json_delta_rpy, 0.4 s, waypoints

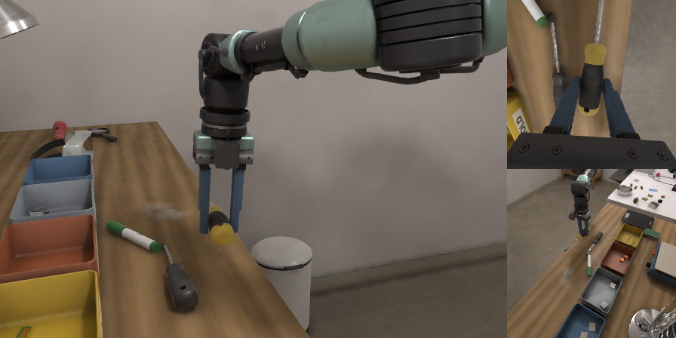R 460 -211 972, 7 -1 -100, -99 10 -7, 33. Camera 618 420 1262, -30 -90 -30, -95 32 0

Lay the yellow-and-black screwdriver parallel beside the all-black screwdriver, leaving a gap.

{"arm": {"position": {"x": -5.5, "y": 57.7, "z": -18.3}, "rotation": {"roll": 0.3, "pitch": 0.2, "yaw": 5.6}, "grip": 0.00}}
